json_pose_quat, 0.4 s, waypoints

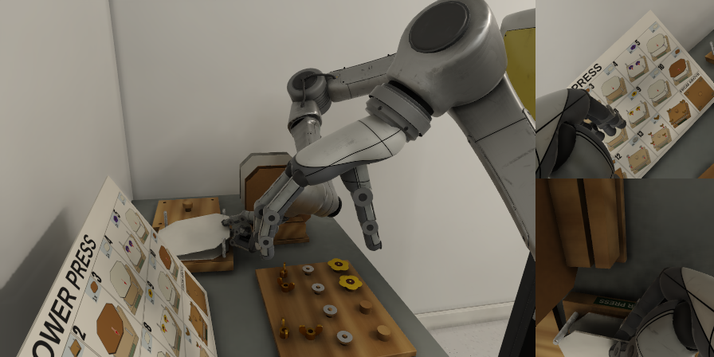R 656 -180 65, 86 -50 -13, -12 5 -99, 0, tips 17 42 134, 18 59 136, 7 48 67, -11 46 61. L 519 218 257, 0 0 -100, -100 0 0, 104, tips 9 10 133, 25 -112 135, 6 -113 135, -11 -113 131. Base. Camera 599 571 454, -5 -94 -33, -100 5 2
{"right": {"position": [0.656, -0.180, 0.065], "rotation": [0.323, -0.380, 0.650, -0.573], "gripper": 0.000, "thumb": [0.017, 0.042, 0.134], "index": [0.018, 0.059, 0.136], "middle": [0.007, 0.048, 0.067], "ring": [-0.011, 0.046, 0.061]}, "left": {"position": [0.519, 0.218, 0.257], "rotation": [0.002, 0.707, -0.707, -0.001], "gripper": 0.104, "thumb": [0.009, 0.010, 0.133], "index": [0.025, -0.112, 0.135], "middle": [0.006, -0.113, 0.135], "ring": [-0.011, -0.113, 0.131]}, "base": [0.000, 0.000, 0.000]}

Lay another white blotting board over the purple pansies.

{"right": {"position": [0.614, -0.184, 0.080], "rotation": [0.324, -0.379, 0.650, -0.574], "gripper": 0.002, "thumb": [0.016, 0.037, 0.134], "index": [0.017, 0.065, 0.135], "middle": [0.007, 0.046, 0.076], "ring": [-0.011, 0.044, 0.069]}, "left": {"position": [0.520, 0.218, 0.257], "rotation": [0.001, 0.707, -0.707, -0.001]}}
